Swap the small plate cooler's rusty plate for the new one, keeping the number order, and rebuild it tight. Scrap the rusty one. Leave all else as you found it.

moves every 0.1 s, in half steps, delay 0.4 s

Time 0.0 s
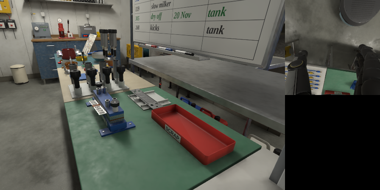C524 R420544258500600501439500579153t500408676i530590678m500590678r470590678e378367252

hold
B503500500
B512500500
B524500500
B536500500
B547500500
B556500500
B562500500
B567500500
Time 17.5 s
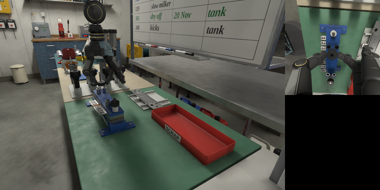C524 R455561423500600501587500549030t500471675i530602674m500524678r470595677e414383407

R498520500t500505499i500503498m500492498
Rt500501500i500501500m500499500
Rt500499500m500501500
Ri500501499
Rt500498500m500500499
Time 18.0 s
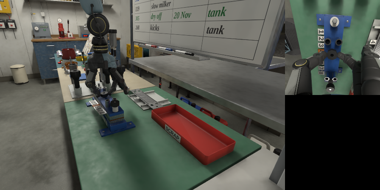C524 R458572418499600501587500549031t500470675i530602674m500524678r470595677e424392404

Rt500498500m500501500r500502499
Rt500494500i500506497m500507500r500507497
Rt500493500i500514491m500510500r500517491
Rt500495500i500517488m500511500r500517490
Rt500498500i500514490r500515490
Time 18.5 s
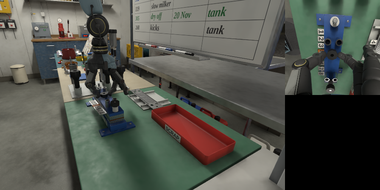C524 R458572418500600501587500549034t500469675i530602674m500526677r470595677e424392404

Rt500501501i500509492m500501501r500512491
Ri500506494m500498501r500511491
Rt500501500
Ri500503498m500498500
Rr500502498
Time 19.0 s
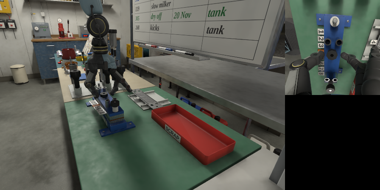C524 R458572418500600501587500549052t500463675i530619662m500537678r470615665e424392404

R500492500
R500478500
R502462498
R503448493e476458495
R512450479
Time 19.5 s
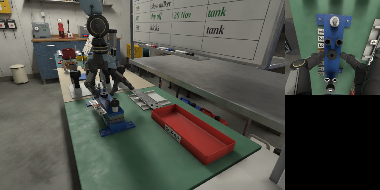C524 R458572418500600501587500549048t500464676i530625657m500535678r470624657e424392404

R525468457
R541488429
R555498408
R559500397
R555500399
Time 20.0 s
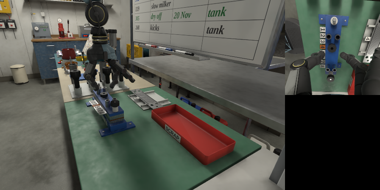C524 R459562415500600501587500549048t500464676i530625657m500535678r470625657e421384402

R545506418
R533520445
R518530469
R508532488
R501526496
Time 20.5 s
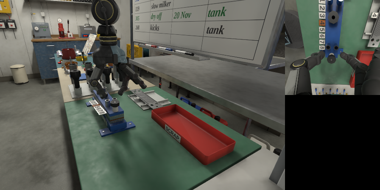C524 R473561392500600501587500549048t500464676i530625657m500535678r470625657e433382385

R500514500
hold
hold
hold
hold
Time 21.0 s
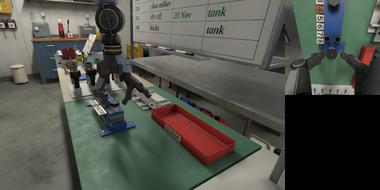C524 R476568386499600501587500549048t500464676i530625657m500535678r470625657e441388379

R529498491
R559496487
R567498499
R559498524t500503500
R532498550t500504500e485518542
R505498567e475512553
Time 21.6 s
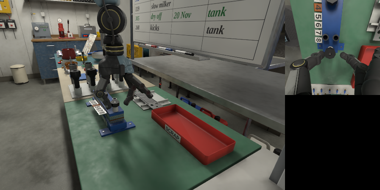C524 R480568385500600501587500549049t500462676i530625657m500535678r470625657e441389379

R467500565t500503500e471500545
R442502544
R436502506t500494501
R444504472t500492501
R469504443t500491502
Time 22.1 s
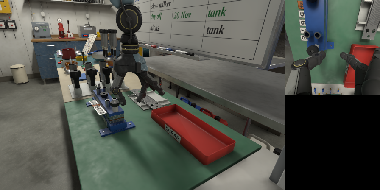C524 R490567391499600501587500549045t500467675i530625657m500535678r470625657e441393384

R501502430t500490502
R539500436t500494501
R557500462
R558500503t500503499
R545498535t500504499
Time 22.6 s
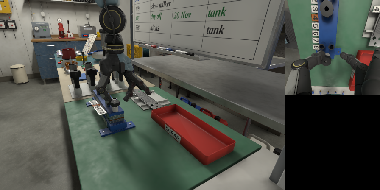C524 R477568391500600500587500549050t500462676i530625657m500535678r470625657e438389385

R521498555t500505499
R491498568t500507499
R456500561t500504500
R432502536
R435502494t500495502
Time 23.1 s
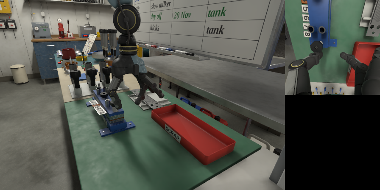C524 R490567387500600501587500549054t500458676i530625657m500535678r470625657e443392380

R452502460t500493502
R482502438t500492501
R513502429t500492501
R546500442
R561500472
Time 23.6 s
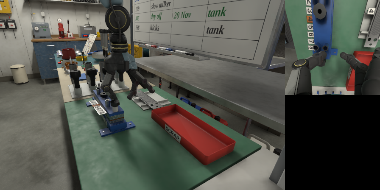C524 R479567396500600501587500549043t500469675i530625657m500535678r470625657e437391387

R556498514t500504500e502520516
R540498542t500505499e488520538
R510498561t500505499e480512546
R479500568t500505499
R446502553t500501500
